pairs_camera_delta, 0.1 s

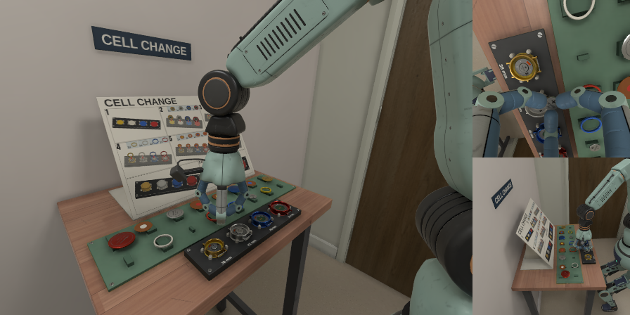R -31 125 458, -4 95 32, -2 -32 95, 14, tips 0 -15 132, 13 7 132, -13 8 133. Base. Camera 1179, 3 -95 -31

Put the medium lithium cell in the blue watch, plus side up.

position x=+49 y=-8 z=+24 rotation rx=-0.7 ry=+17.3 rz=+5.0 grip=-3 thumb thumb_x=+0 thumb_y=+1 thumb_z=-1 index index_x=-1 index_y=-2 index_z=-1 middle middle_x=+1 middle_y=-1 middle_z=-1 | base forward=+0 left=+0 turn_left=+0.0
